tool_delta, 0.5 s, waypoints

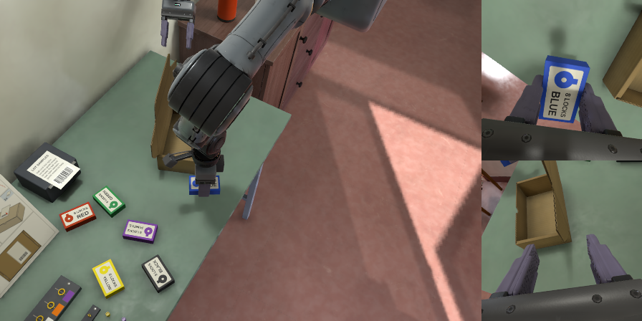R -106 839 1001, -3 67 -74, -99 7 10, 64. L 2 940 571, 0 100 0, -8 0 100, 47. Base. Camera 1830, 9 82 57, 99 -11 0

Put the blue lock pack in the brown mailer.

R500500500 L527562488500499458497 B500500500
